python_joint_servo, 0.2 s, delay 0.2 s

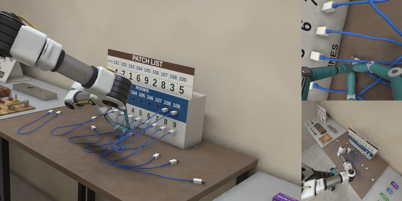R joints 62 24 -102 97 17 -87 -67, 661 -76 27, 65 -27 -71, -65 28 -71, 5, tips 0 -9 200, 8 4 200, -8 4 200. Torso joints 454. Base. Camera -512 -1253 646, 72 64 -28, 68 -73 7
arm.servo_j([1.087, 0.412, -1.779, 1.698, 0.291, -1.515, -1.178])
arm.gripper.move(0.005)
arm.move_thumb(0.000, -0.009, 0.200)
arm.move_index(0.008, 0.004, 0.200)
arm.move_middle(-0.008, 0.004, 0.200)
torso.move(0.454)
base.move(0.000, 0.000, 0.000)

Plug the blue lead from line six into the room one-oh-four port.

arm.servo_j([1.086, 0.446, -1.781, 1.726, 0.282, -1.507, -1.177])
arm.gripper.move(0.006)
arm.move_middle(-0.009, 0.005, 0.200)
